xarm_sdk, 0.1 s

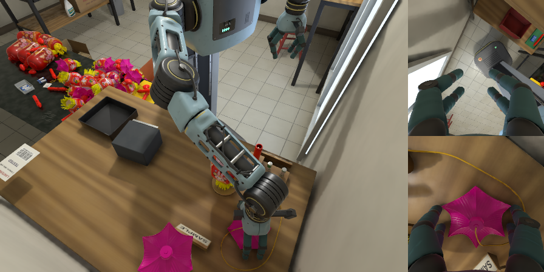R 595 -376 816, 0 0 -100, 78 -63 -1, 112, tips 19 -66 131, 19 66 131, -19 66 131, -19 -66 131. L 287 75 1025, 0 0 -100, -63 -78 0, 42, tips 19 29 131, 19 -29 131, -19 -29 131, -19 30 131. Base. Camera 671 -593 1465, -49 40 -78, 64 77 -1
right.set_servo_cartesian([594.9, -376.3, 816.1, -179.7, 0.0, 51.0])
right.set_gripper_position(850)
right.move_thumb(19.1, -66.2, 130.6)
right.move_index(18.6, 66.5, 131.1)
right.move_middle(-18.6, 66.0, 131.0)
right.move_ring(-18.6, -66.2, 130.7)
left.set_servo_cartesian([287.1, 75.2, 1025.5, 179.8, 0.0, -38.8])
left.set_gripper_position(323)
left.move_thumb(18.6, 29.2, 131.3)
left.move_index(18.6, -29.5, 131.2)
left.move_middle(-18.6, -29.5, 131.2)
left.move_ring(-18.6, 29.5, 131.2)
base.move(0.0, 0.0, 0.0)

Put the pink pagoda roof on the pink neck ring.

right.set_servo_cartesian([594.7, -376.5, 816.4, -179.8, 0.0, 51.0])
right.move_thumb(18.5, -63.3, 130.6)
right.move_index(18.6, 63.9, 131.1)
right.move_middle(-18.6, 63.4, 131.1)
right.move_ring(-18.6, -63.2, 130.8)
left.set_servo_cartesian([287.1, 75.2, 1025.4, 179.9, 0.1, -38.8])
left.set_gripper_position(324)
left.move_thumb(18.6, 29.4, 131.4)
left.move_index(18.6, -29.8, 131.2)
left.move_middle(-18.6, -29.8, 131.2)
left.move_ring(-18.6, 29.9, 131.2)
base.move(0.0, -0.2, 0.0)
